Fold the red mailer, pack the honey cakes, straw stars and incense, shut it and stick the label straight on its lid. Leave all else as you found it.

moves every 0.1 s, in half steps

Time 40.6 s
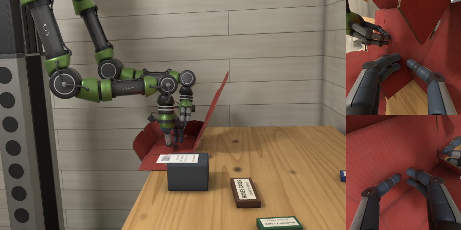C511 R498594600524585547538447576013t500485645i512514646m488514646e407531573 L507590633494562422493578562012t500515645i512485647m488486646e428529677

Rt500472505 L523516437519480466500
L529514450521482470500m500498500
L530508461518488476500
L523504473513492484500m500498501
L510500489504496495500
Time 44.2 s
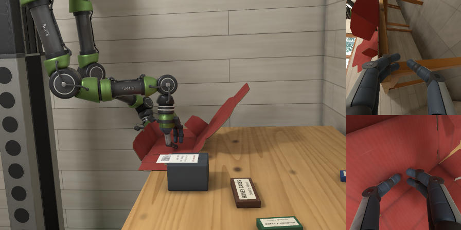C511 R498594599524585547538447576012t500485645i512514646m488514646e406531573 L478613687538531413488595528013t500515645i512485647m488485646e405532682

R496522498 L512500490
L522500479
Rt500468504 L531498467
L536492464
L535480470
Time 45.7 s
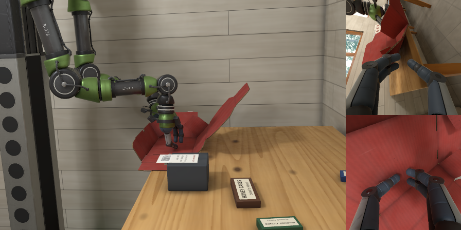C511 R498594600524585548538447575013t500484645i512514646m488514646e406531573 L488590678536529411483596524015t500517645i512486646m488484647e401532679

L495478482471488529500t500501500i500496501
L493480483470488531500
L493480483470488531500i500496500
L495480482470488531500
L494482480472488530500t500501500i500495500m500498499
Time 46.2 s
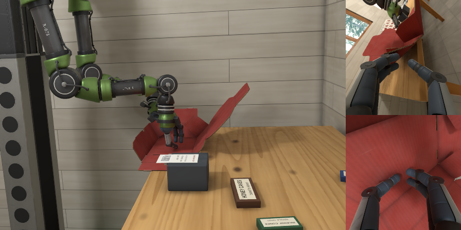C511 R498594600524585548538447575013t500484645i512514646m488514646e406531573 L486585674540517410458591499018t500518645i512483646m488483647e403532680

L493482478476488530500m500498500
L493482478483488525500t500504500i500493501m500496500
Rt500472505 L492482477493490522500i500493501
L492484477499492517500t500505500i500491501m500495500
L491484475504492514500
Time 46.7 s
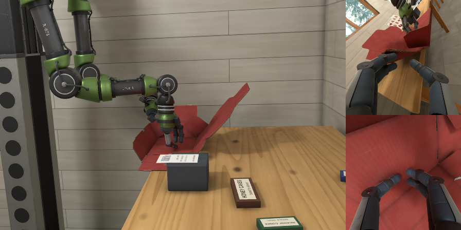C511 R498594600524585548538447576013t500484645i512514646m488514646e406531573 L485581669545515412443580485027t500522645i512477647m488479647e400532678

L491484475506494513500t500505500i500491500m500494500
L491484475506494513500i500492500m500496500
L492484477506494513500t500506500i500491500m500494500
L492486477508494512500t500504500m500496500
Rt500472505 L490488478507494510500t500505500i500493500m500495500
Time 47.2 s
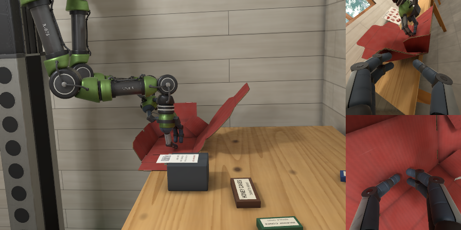C511 R498594599524585548538447576013t500485645i512514646m488514646e406531573 L483577665547524415436575485043t500530645i512467646m488472647e393532675

L491490479507494510500
L491492479504496509500t500505500i500493500m500495500
L492494481504496507500i500495500m500496500
L492496481504498507500t500506500i500494500m500494500
L492498481504498507500t500504500
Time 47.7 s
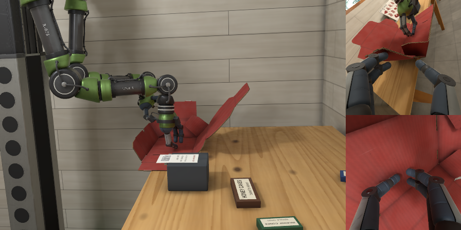C511 R498594599524585548538447576013t500484645i512514646m488514646e406531573 L480576661548530418431571486056t500536645i512459646m488465647e389531674

Rt500473505 L495498482503498508500t500506500i500495500m500494500
L493498483503496508500t500504500m500496500
L493498483503498508500t500505500i500495500m500495500
L493496483504498507500m500496500
L493496483504500507500t500505500i500495500m500494500
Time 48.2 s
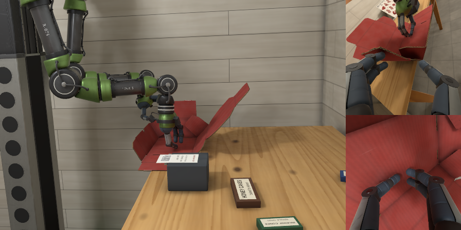C511 R498594599524585548538447576012t500485645i512514646m488514646e406531573 L479575658548535420428568486070t500543645i512453646m488458647e386531673

L493496483503500508500m500496500
L495498482501500509500t500506500i500494500m500495500
L494500480501502509500t500504500m500496500
L495500477498502508500t500505500i500494500m500494500
L495502474494502506500m500496500
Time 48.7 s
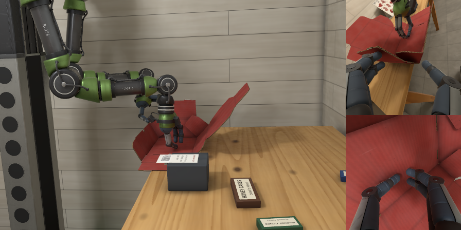C511 R498594599524585548538447576012t500485645i512514646m488514646e406531573 L477575654546539420424563487083t500550645i512446646m488452647e384530674

L495502474492502505500t500505500i500495500m500495500
L495504474491500504500t500504500
L496504472488500500500t500506500i500496500m500495500
L496506469484500498500m500496500
L499506469481500493500t500501500i500501500m500499500
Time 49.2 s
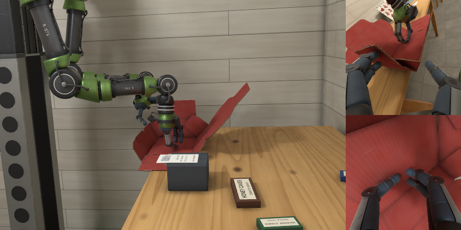C511 R498594599524585548538447576012t500485645i512514646m488514646e406531573 L476575649545534417422561483096t500556646i512441646m488446647e383530675

L504506473479500490500t500499500i500503500
Rt500473505 L507506478480500484500t500496500i500506500m500504500
L510504486485500481500i500506501
L511504491493500478500t500495500i500507501m500504500
L511502491498500479500t500496500i500506501m500504500
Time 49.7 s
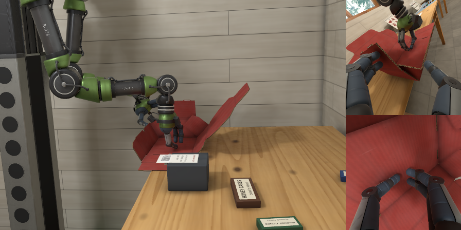C511 R498594599524585548538447576012t500485645i512514646m488514646e406531573 L477576644547517414429565474091t500554645i512443646m488448647e384530675

L511500488507500478500t500501500i500505500m500504500
L512500485516498480500t500502500i500505500m500504500
L512500482527496480500i500505500
L510498482537494483500i500505500
Rt500474505 L507498481541492485500i500505500m500502500
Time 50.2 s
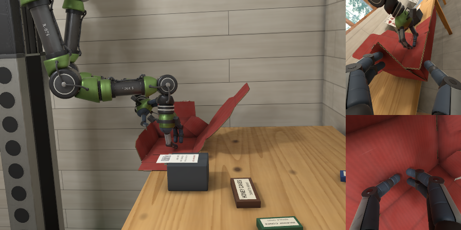C511 R498594599524585548538447576012t500485645i512514646m488514646e406531573 L479576642551518416440578481086t500554645i512449646m488453647e379529676

L504496481539490486500t500493501m500504500
L503498479537494488500
L503498479539500491500t500493500i500504500m500504500
L504498481539504494500t500494500i500505501m500504500
L504500481539506498500t500494500
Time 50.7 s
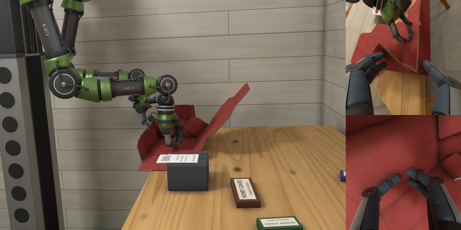C511 R498594599525585547538447576012t500485645i512514646m488514646e406531573 L479576639556537426448585504078t500550646i512452646m488457647e373527681

L505500482535506499500t500494500i500506500m500504500
L505500485528506499500t500494500
L505500489519504500500t500494500i500505500m500503500
Lt500493500i500505500m500503500
hold
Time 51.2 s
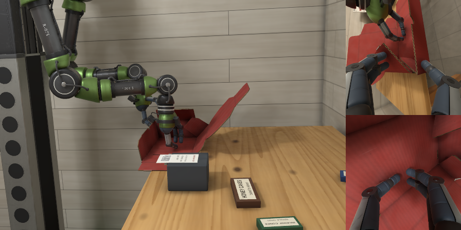C511 R498594599525585547538447576012t500485645i512514646m488514646e406531573 L480576636554552434449583523071t500547646i512457647m488462647e375528686

hold
Lt500493500i500505500m500502500
hold
R495516496 Lt500496500i500503500m500500499
R495508496 Lt500498500i500502500
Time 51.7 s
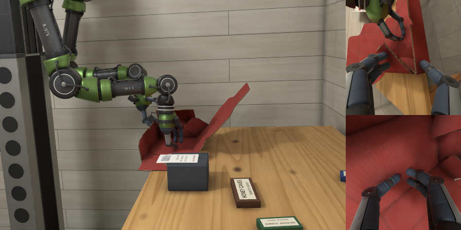C511 R498594599524585547538447576012t500485645i512514646m488514646e406531573 L480576636554552434449583524066t500545646i512458647m488464647e375528686

R497490495500500500500 Li500501500m500498500
R500468488502500499500
R509446477506500494500 Lt500499500
R524424460510502486500t500488501 Lm500499500
R539408446513504480500t500511498 Li500502500
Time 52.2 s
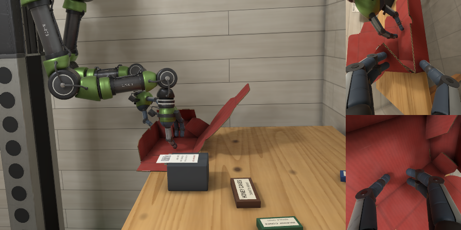C511 R500586596527582550537443574037t500461650i512514646m488514646e405531572 L480576636554552434449583524067t500544646i512457647m488463647e375528686

R548402438517504475500t500521496
R554402433517504472500t500520496
R561404429517504472500t500512497 Lt500501500i500499500m500495500
R567410427517504472500 Lm500494500
R572416427518504474500
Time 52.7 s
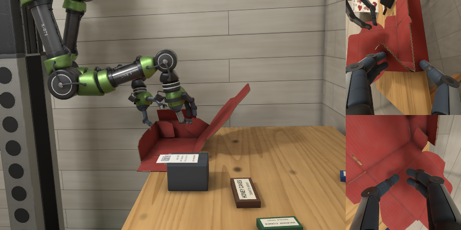C511 R513565582544568558526428565014t500483646i512514646m488514646e409530569 L480577636554552434449583524071t500545646i512455647m488459647e375528686

R580422428517504472500 Lt500501500m500496500
R585430430517506472500 Li500501500m500498500
R577448442513506477500
R549470465
R520488487503502493500 Li500502500
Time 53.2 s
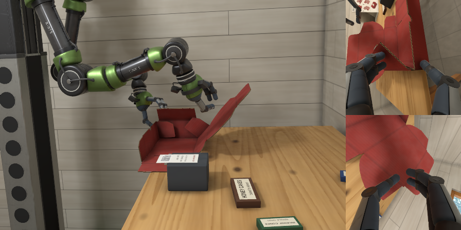C511 R530551568556553564514418555013t500484645i512514646m488514646e419527563 L480577636554552434449583524074t500545646i512454646m488456647e375528686

hold
Li500503500
R498498501
hold
R525496491502500496500 Li500504500
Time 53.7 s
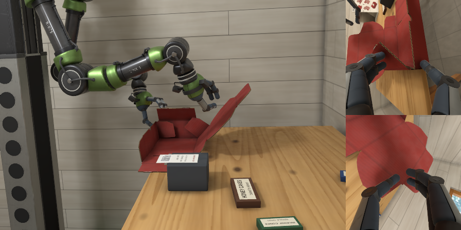C511 R530550568557552563513418555013t500484645i512514646m488514646e419527563 L480577636554552434449583524074t500545646i512454646m488456647e375528686

R565494474506502487500
R619496463512506478500
R664504459515508471500 Li500504500
R657512476513508472500
R614514502 Li500505501
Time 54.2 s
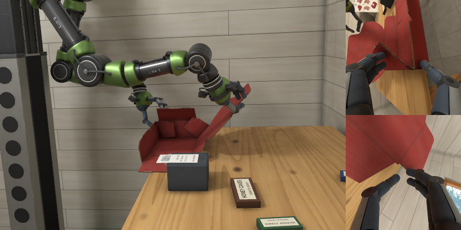C511 R556551561566537565502412548013t500484645i512514646m488514646e436518557 L480577636554552434449583524073t500545646i512454646m488456647e375528686

R556510523 L498498501
R516500528
R487490523
R469482515 Li500503500
R461476509 Li500502499
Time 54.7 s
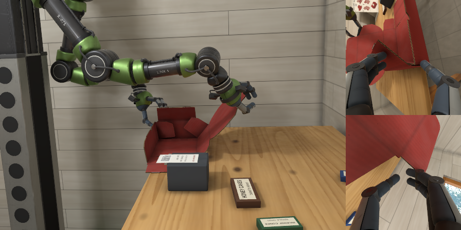C511 R561550566568535565500412547013t500484645i512514646m488514646e439517558 L480576636554552434449583524073t500546646i512457647m488456647e375528686

R457474507
R454474506i500501500
R454474506 Li500501500
R455474508
R455476508
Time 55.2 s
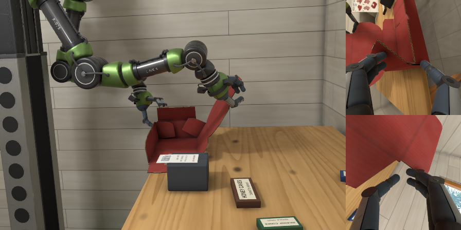C511 R552545567568535564500412547013t500484645i512514646m488514646e430522560 L480576636554552434449583524073t500546646i512456646m488456647e375528686

R452478507 Li500501500
R452478507
R451480509 Li500501500
R451480509i500501501
R451482509 Li500501500
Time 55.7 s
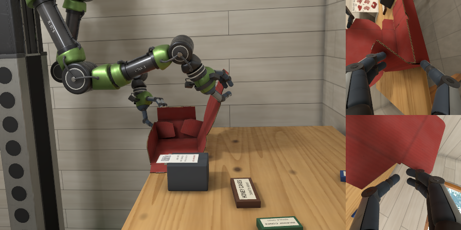C511 R541541569568535564500412547014t500484645i512515646m488514646e422526562 L480576636554552434449583524073t500546646i512456646m488456647e375528686

R451482509
R451484509 Li500501500
R449486507
R448490508
R448492508
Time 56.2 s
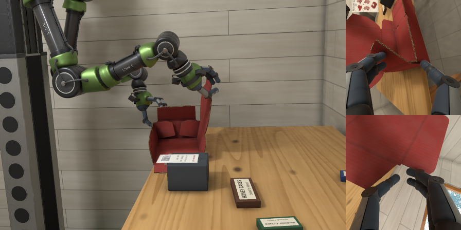C511 R531537570568535564500412547014t500484645i512515647m488514646e413529564 L480576636554552434449583524073t500546646i512455646m488456647e375528686

R448494508
R448494508
R452494507i500500499 Li500501501
R457494507 L499500498502500499500i500502501m500501500
R468496506 L498502494507502500500t500496500i500503500m500503500
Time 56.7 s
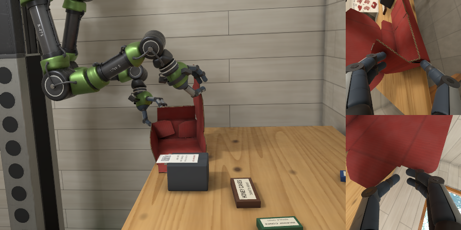C511 R520536572568535564500412547013t500484645i512514646m488514646e404531566 L480576636554552434449583524073t500546646i512456647m488456647e375528686

R479496504 L500504488516506502500t500491499i500507499m500507499
Ri500502501 L499508484527510504500t500482498i500514499m500514499
L501510480536512507500t500482497i500516498m500514498
L502514482538512511500t500485498i500516499m500512499
L503516483538510514500t500491499
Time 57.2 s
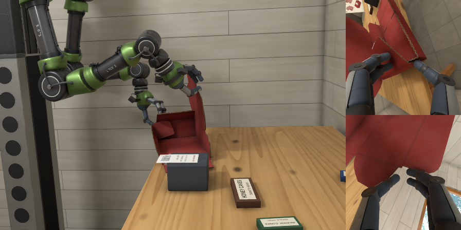C511 R518536572568535564500412547014t500484645i512515646m488514646e402531567 L480579633547566442449574543044t500530644i512466646m488471645e382530688

L504520488536508519500t500496500i500507500m500502501
L505524489534506523500t500501501i500504500m500499501
L506526491530504524500t500510502i500496501m500492502
Ri500501501 L504526492526504521500t500511502i500493501m500492502
L504524495519504518500m500492502
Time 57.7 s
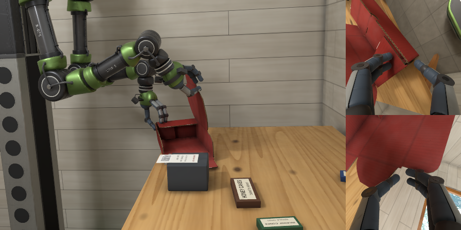C511 R518536572568535565500412547013t500484645i512513646m488514646e402531567 L481582632536582456443557559047t500532645i512469646m488467645e395532684

L502518496512502514500m500497501
Ri500502501 L500512500m500501501
L498506501503500505500i500499500m500504501
Ri500503501 Lm500506501
Lm500507501
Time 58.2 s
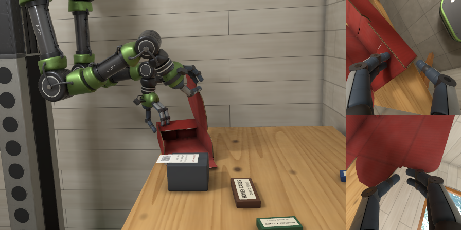C511 R518536572568535565500412547013t500484645i512514647m488514646e402531567 L481584631530587461440549563059t500537646i512464647m488457647e399532682

Ri500503500 L498506501m500509501
Lt500501500i500499500m500509500
R502498503 L498506501502496503500m500509500
R510498508 L498506504501488504500t500502500i500498500
R522498515 L496506505501478504500t500503500i500497500m500508500
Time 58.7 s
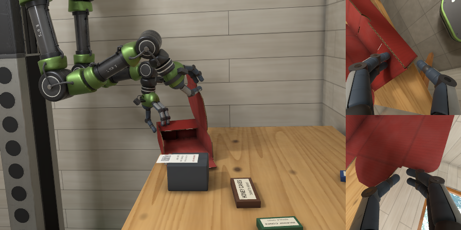C511 R518536572568534565500412547014t500484645i512515646m488514646e403531567 L481584631531587462439549562060t500538646i512463647m488458647e399532682

R536498522 L496506508499468506500t500502500i500498500m500509500
R545496528 L495506511501468504500t500504500i500495500m500506500
R552496533 L494506513501474504500t500502500i500498500m500508499
R555496533 L495504515502490503500t500506500i500494500m500503500
R555496533 L495504515503506501500t500502500i500499500m500506500
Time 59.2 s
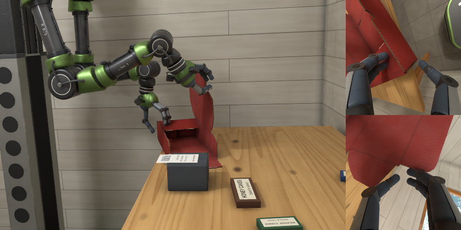C511 R529536578568534565500412547014t500484645i512516647m488514646e411530566 L481585633536588468428548550068t500543646i512459647m488457647e397532683

R551494526 L498504516504520499500t500505500i500495500m500501500
R540492517i500500501 L502502518507532500500t500501500i500499500m500503500
R519486497 L505502518510542501500t500502500i500497500m500501500
R495482474i500499500 L511502517511548502500t500499500i500501500m500503500
R466486463497498507500 L514502515509550503500t500497500i500502500
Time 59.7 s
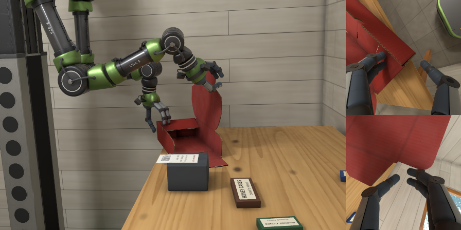C511 R536534580568535565500412547014t500484645i512516647m488514646e418528566 L482585636529589465442546568074t500546646i512455647m488455647e398532682

R439498466494494516500 L517502511508550504500t500494500i500505500m500505500
R422520484489490527500 L519502507508548504500
R412544508484486537500 L519504504509546506500
R416568529480482542500 L518504502508542504500
R426584544480480542500 L517506501505540504500
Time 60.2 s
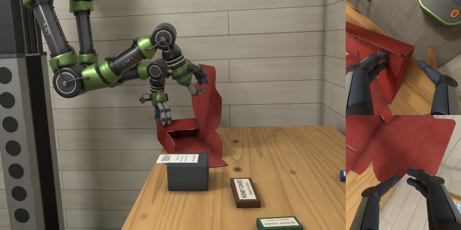C511 R520540577555553565513418555014t500484645i512515647m488514646e414529566 L485585637513592462469540586065t500540646i512459647m488458646e405532679

R441598553478480539500 L514506500506534501500
R455604556478480531500 L512508500507530500500
R467610560477480527500 L509510499510522501500
R477614560477478523500 L504514499514516500500
R485614560477478520500 L501516502518508502500i500502500
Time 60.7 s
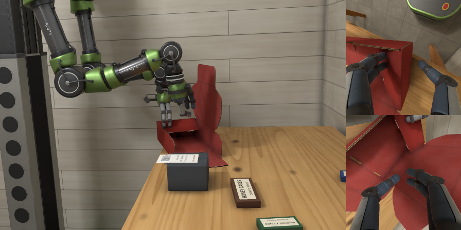C511 R510564589530573561522433570014t500484645i512515647m488514646e413529570 L488586637504593465488536593065t500540646i512458647m488459646e409532677

R491614559476478518500 L499516503520504501500
R495608554479480516500 L499514503520502501500
R494602545482484512500 L498512504520502501500
R496586531488488508500 L498510504520502501500
R495570518 L496510505517502501500
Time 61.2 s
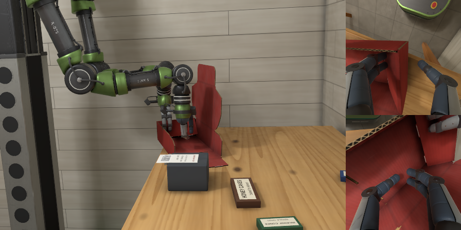C511 R509588600512584553518446582014t500484645i512515647m488514646e419527574 L488589638503598478490522597065t500540646i512458646m488459647e413532675

R498552508 L498510504516502499500t500495499i500507500m500506500
R497540502 L496508505513502498500
R497528499 L496506505511502498500i500507500m500506500
R497518499 L497504502509502499500t500496500i500507500m500505500
R498514501t500496502 Lt500496500i500507500m500505500
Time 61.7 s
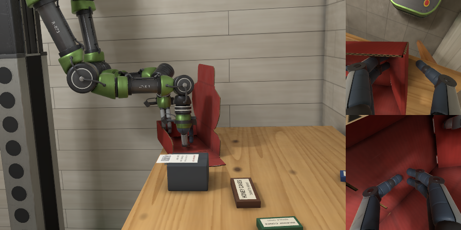C511 R509595601511585552517447583008t500490643i512515647m488514646e421527575 L488590639504599487492513599054t500535645i512463646m488465647e414531673

R498512504498500501500t500493503 Lt500496500i500507500m500505500
Rt500491504 L499502503t500496499i500507499m500505499
Rt500489505 Lt500496499i500507499m500505499
Rt500488505 Lt500496499m500505499
Rt500486505 Lt500497500i500506500
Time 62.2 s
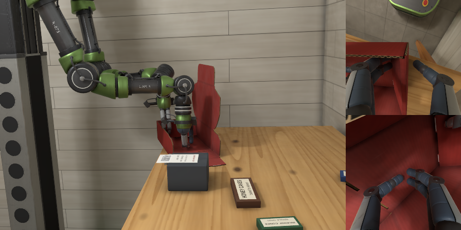C511 R509596600511585551518447583007t500491643i512515647m488514646e421526575 L488591639503599488492512599043t500529644i512468646m488470646e414531673

Rt500485506 Li500506500m500504500
Rt500483506 Lt500498501m500504500
Rt500482506 Lt500498500i500507499m500504500
Rt500481506 Lt500496500i500508499m500505500
Rt500480506 Lt500495499i500509499m500506499
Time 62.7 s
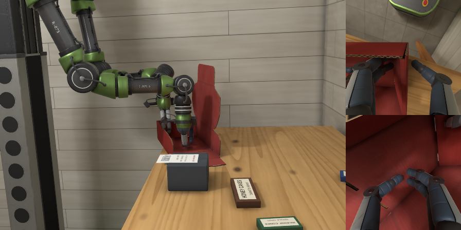C511 R509595601511585552517447583008t500490643i512515647m488514646e421526575 L488591639503599488492512599036t500525644i512471647m488473646e414531673

Rt500479506 Lt500494499i500509499m500507499
Rt500478506 Lt500494498i500510498m500507498
Rt500477506 Lt500494499i500510498m500508499
Rt500476506 Lt500494499i500510498m500508499
Rt500476506 Lt500494499i500510498m500507499
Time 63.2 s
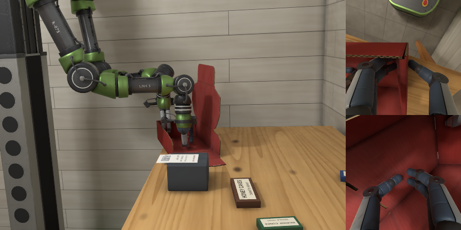C511 R509595601511585552517447583009t500489644i512515647m488514646e421526575 L488591639503599488492512599021t500517643i512478646m488481646e414531673

Rt500475506 Lt500493498i500510497m500508498
Rt500474507 Lt500493498i500511497m500508498
Rt500473507 L501500502499500498500t500492497m500509497
L501500502499498496500t500490497i500513497m500510497
Rt500473506 L501502502499496496500t500489496i500513496
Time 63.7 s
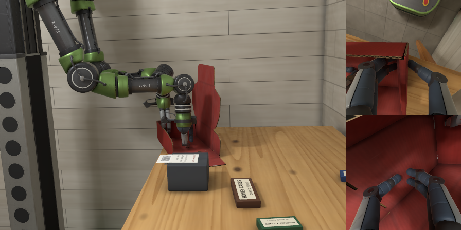C511 R509595601511585552517447583011t500487645i512515647m488514646e421526575 L488591639505599488491512599019t500516643i512479647m488482646e414531673

Rt500472506 L501502502502492496500t500489496i500514496m500512496
L501504502499490498500t500488495i500515495
Rt500471505 L502504503494490499500m500513496
L502502506487490502500t500487495i500516495m500514495
Rt500470505 L501502509483490504500
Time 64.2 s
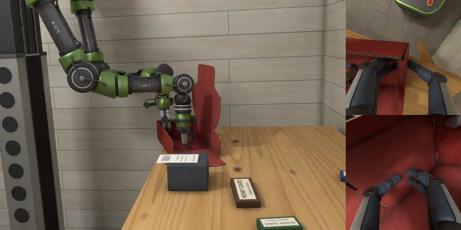C511 R509595601511585552517447583011t500487645i512515647m488514646e421526575 L488591639506598484485517597018t500515643i512480647m488481646e413532674

L502502511478492503500t500486494i500517494m500516494
Rt500469505 L500502512474494500500t500486494m500518494
L500500512472496497500t500486494i500519493m500519493
Rt500468505 L500500512472496497500m500521492
L500500512476498496500t500487494i500521492m500522491
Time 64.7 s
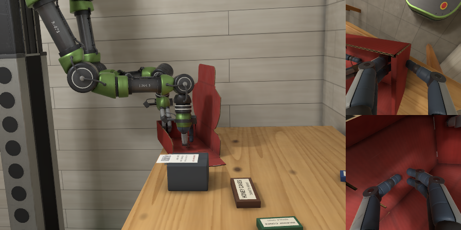C511 R509594601511585552517447583011t500487645i512515647m488514646e421526575 L488591640507594465482535592015t500512641i512479647m488479647e409532677

Rt500467505 L499498510483498497500t500487494i500522491m500523490
hold
L502498506494498499500t500487494i500521491m500523490
Rt500466504 Lt500487494
Lt500486494
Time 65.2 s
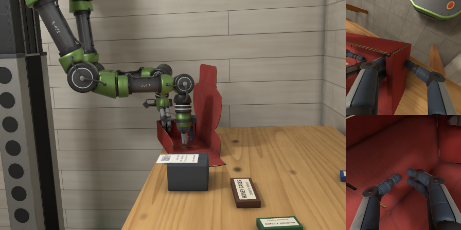C511 R509594601511585552517447583012t500486645i512515647m488514646e421526575 L488591641508591460483541589008t500510641i512484646m488485646e406532679

Rt500466504 Li500518492
Lt500483492i500521491m500523489
Li500521491m500523489
L501496502t500483491i500520491m500522489
Lt500482491m500523489
L501496502503500501500i500521490
L503496501508500502500t500482490m500524488
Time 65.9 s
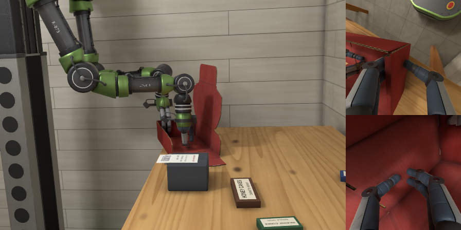C511 R509594602511585552517447583013t500485645i512515647m488514646e421526575 L488591641508591460482541590003t500507641i512487645m488487645e406532679

L503498498517500503500
L502498496524500504500
L504500495529500505500
L506502494532500505500
L506506494528502503500
